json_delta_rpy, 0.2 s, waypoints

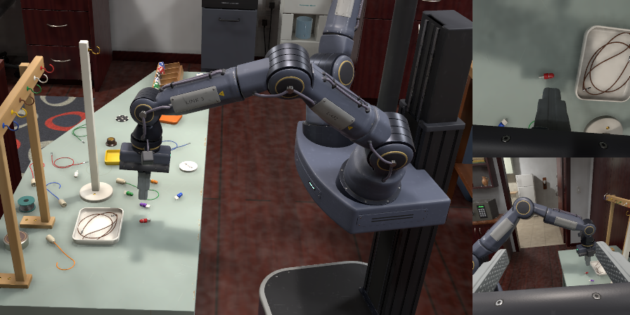R 320 -251 451, 28 96 -7, 96 -28 2, 110. L 629 145 81, 8 3 -100, 98 -15 8, 0. Camera 713 1367 924, -21 -83 -52, -98 21 5

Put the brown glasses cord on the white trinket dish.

{"right": {"position": {"x": -0.3, "y": 0.2, "z": 0.1}, "rotation": {"roll": 0.0, "pitch": -0.1, "yaw": 0.0}}, "left": {"position": {"x": 0.9, "y": 0.3, "z": -16.5}, "rotation": {"roll": -1.2, "pitch": 3.0, "yaw": 8.1}}}
